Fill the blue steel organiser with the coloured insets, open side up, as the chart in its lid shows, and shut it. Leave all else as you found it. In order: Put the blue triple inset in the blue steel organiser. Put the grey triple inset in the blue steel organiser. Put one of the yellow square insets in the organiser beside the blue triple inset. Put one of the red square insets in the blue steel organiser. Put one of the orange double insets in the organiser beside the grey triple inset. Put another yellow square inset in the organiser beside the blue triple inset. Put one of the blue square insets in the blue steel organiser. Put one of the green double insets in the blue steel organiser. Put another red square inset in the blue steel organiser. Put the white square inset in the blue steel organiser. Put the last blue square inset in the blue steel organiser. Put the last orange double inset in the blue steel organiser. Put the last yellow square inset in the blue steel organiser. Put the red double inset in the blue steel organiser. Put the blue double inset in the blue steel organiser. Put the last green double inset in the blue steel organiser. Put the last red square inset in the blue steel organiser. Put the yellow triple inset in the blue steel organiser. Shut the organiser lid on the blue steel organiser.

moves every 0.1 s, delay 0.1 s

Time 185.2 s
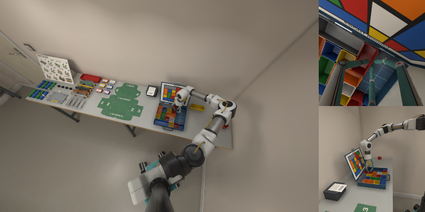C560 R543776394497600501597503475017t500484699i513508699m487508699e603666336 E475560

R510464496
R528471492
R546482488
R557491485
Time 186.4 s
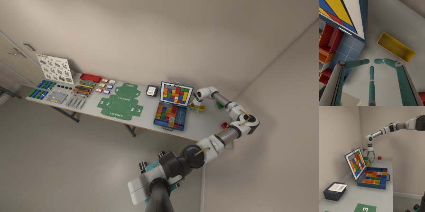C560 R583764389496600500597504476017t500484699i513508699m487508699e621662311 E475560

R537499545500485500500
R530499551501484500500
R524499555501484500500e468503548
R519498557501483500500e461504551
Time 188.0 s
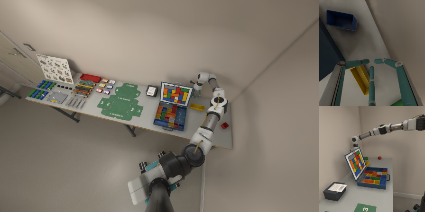C560 R588765430495600497594506533017t500484699i513508699m487508699e592668344 E475560

R466498506502490503500
R453498510502487504500
R444498511503485505500
R442498512503484506500
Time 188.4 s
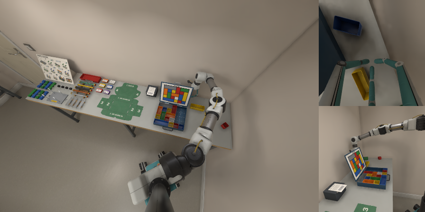C560 R577765433491600499589509544017t500484699i513508699m487508699e588668347 E475560

R443499512502483506500
R447501511502483506500
R457503508502487505500
R469505504501491504500
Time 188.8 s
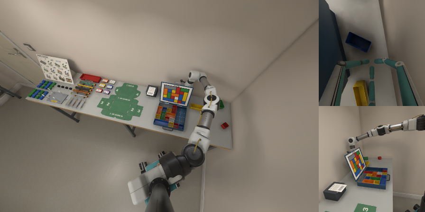C560 R561765437486599499581512558017t500484699i513508699m487508699e581670351 E475560

R481508500
R489511497
R494513496
R497512495
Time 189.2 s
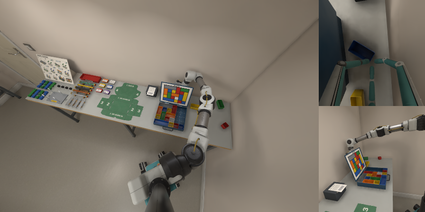C560 R553769438482598498575515564017t500484699i513508699m487508699e577674353 E475560

R499508496
hold
R499500497
hold
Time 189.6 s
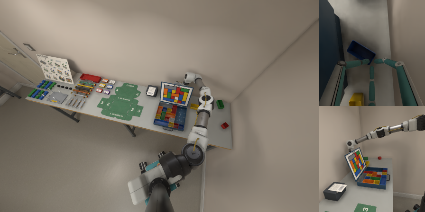C560 R552772438482598498575515564017t500484699i513508699m487508699e576675353 E475560

hold
hold
R498504498501502499500
R496510499501503499500
R496515498501503499500
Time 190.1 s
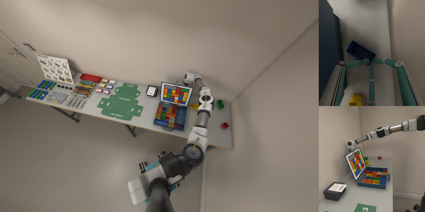C560 R552773438483598499576514563017t500484699i513508699m487508699e576675353 E475560

R497516498501502500500
R499511498
hold
hold
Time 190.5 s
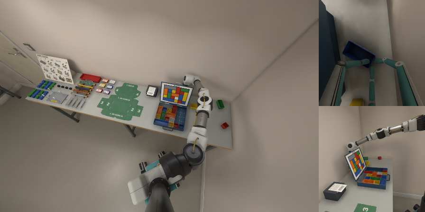C560 R552778438483599500577514562017t500484699i513508699m487508699e575678353 E475560

hold
R499498497
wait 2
Rt500501500i498499500m502499500
Rt500504500i496497500m504497500
hold
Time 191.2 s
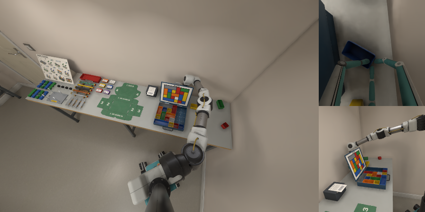C560 R552778438483599500577514562015t500485699i512507699m488507699e575678353 E475560

Rt500504500i496497500m504498500
Rt500503500i496498500m504498500
Rt500504500i496498500m504498500
Rt500499500i496498500m504497500
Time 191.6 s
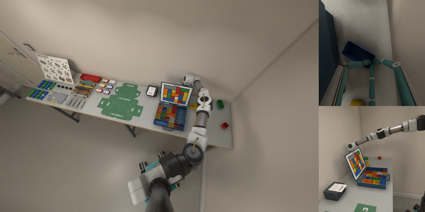C560 R552778438483599500577514562004t500490699i507504700m494504700e575678353 E475560

Ri500499500m504497500
Rt500506498i493496497m506496497
Rt500513496i486492493m514492493
R499497498t500518493i479489489m519489489
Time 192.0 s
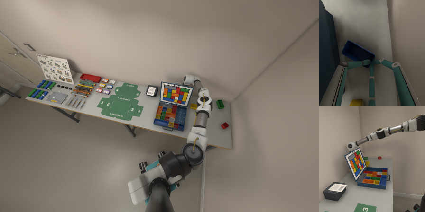C560 R552778438483599500577514562001t500491699i505503699m496503699e575678353 E475560

R499493498t500516494
R500487500
R500475502
R501464504
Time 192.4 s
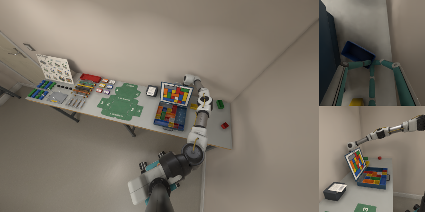C560 R552775439483599500577514562000t500492698i504503699m496503699e575677353 E475560

R501454505
R504450505
R519459500e505482500
R535472493
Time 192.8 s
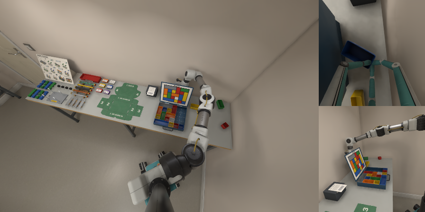C560 R553763441483599500577513562000t500492698i504503699m496503699e576672353 E475560

R550485487
R556492484
R558496482
R558497482
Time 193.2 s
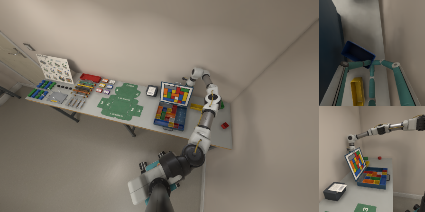C560 R570758438483598500577514562000t500492698i504503699m496503699e586667349 E475560

R559498481
R559498481
R557498479
R554497474
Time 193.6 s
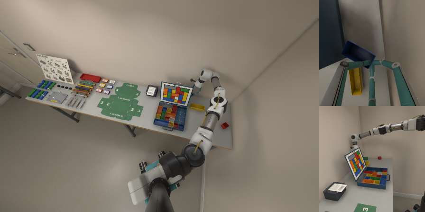C560 R589758433483598500577514562000t500492698i504503699m496503699e593667344 E475560

R545497464500497499500
R534498454500494499500
R516498446501490499500
R500498441501488500500
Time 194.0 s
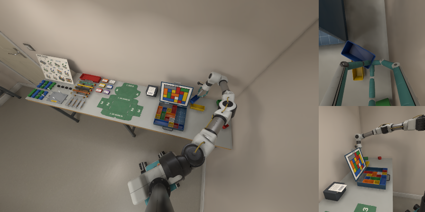C560 R601758422483599499575513565000t500492698i504503699m496503699e601666336 E475560

R487497440501487500500
R479497440500487500500
R475498441500487500500
R471498443500487500500
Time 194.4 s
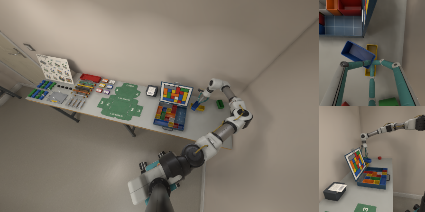C560 R597758404484599499565511575000t500492698i504503699m496503699e615663320 E475560

R466498447500487500500
R460498453500486500500
R453499462500486500500
R447499470500486500500
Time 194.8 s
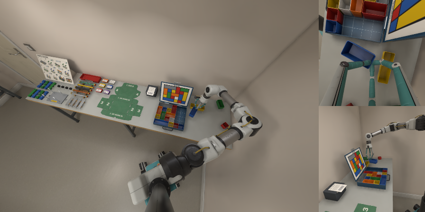C560 R585758387486599497552510585000t500492698i504503699m496503699e622661307 E475560

R442499480500486500500
R439498487501486500500
R438498491501486500500
R439499493501487500500
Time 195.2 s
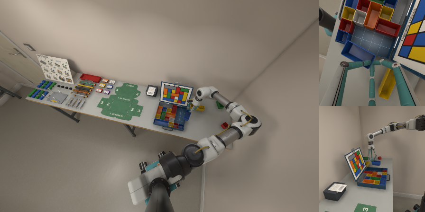C560 R566758382487599496538509592000t500492698i504503699m496503699e621661311 E475560

R443500494500488501500
R450501495500489501500
R463503496500492501500
R474505497
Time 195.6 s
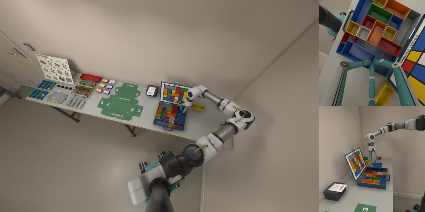C560 R550759381487599494527509596000t500492698i504503699m496503699e616663320 E475560

R486508497
R493510498
hold
R499504499501500500500
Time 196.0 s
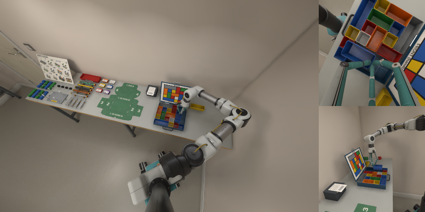C560 R547762381487599494525509596000t500492698i504503699m496503699e615664322 E475560

Re500497501
hold
hold
hold
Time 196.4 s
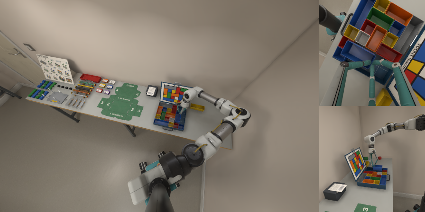C560 R547763381487599495525509596000t500492698i504503699m496503699e614664322 E475560

hold
hold
R500500500498500500500
R500502501496501501500
R500504501
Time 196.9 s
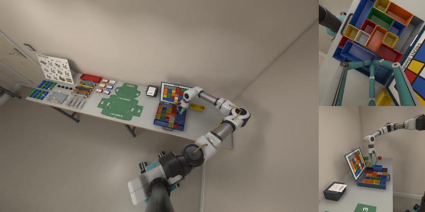C560 R547763381487599494525509596000t500492698i504503699m496503699e614664323 E475560

R500506500
R500508499
R500510498
R500513498
